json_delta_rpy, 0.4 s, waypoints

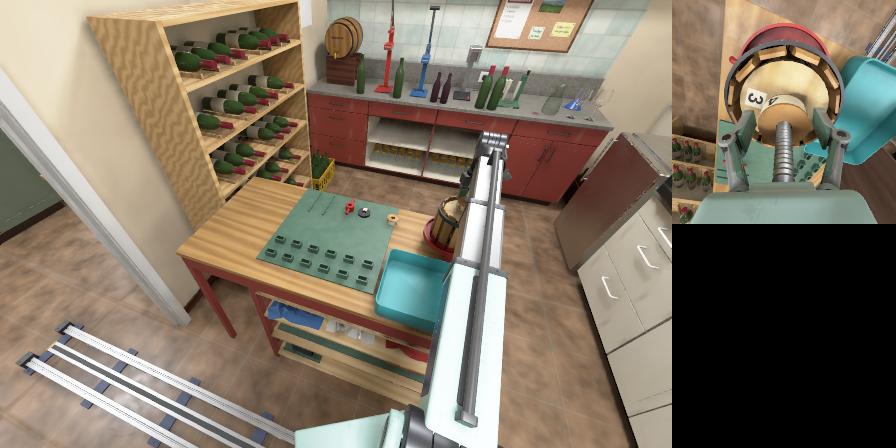R 695 -406 224, 0 -1 -100, -99 11 0, 72. Base. Camera 37 157 828, 72 -11 -69, -15 -99 0

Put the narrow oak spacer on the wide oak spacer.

{"arm": {"position": {"x": 6.7, "y": 12.3, "z": 37.8}, "rotation": {"roll": 0.0, "pitch": -0.1, "yaw": 0.0}}, "base": {"forward": 0.1, "left": 0.2, "turn_left": 0.0}}
